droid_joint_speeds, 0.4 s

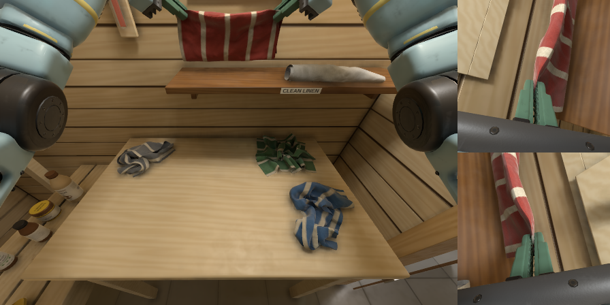R joints 132 9 -28 39 -120 79 -85, 763 -134 1267, 66 55 -52, 62 0 78, 4. L joints 132 7 -28 38 -121 78 -85, 763 123 1271, 66 -55 -51, -61 0 -79, 4. Torso joints 356. Base. Head 0 42. Camera 215 0 1263, 74 0 -67, 0 -100 0

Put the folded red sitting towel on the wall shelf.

[0.01, -0.07, -0.01, -0.27, 0.02, -0.15, -0.17, 1.00, 0.04, -0.07, -0.01, -0.33, 0.03, -0.17, -0.21, 1.00, 0.000, 0.000, 0.000, 0.000, 0.00, 0.00]
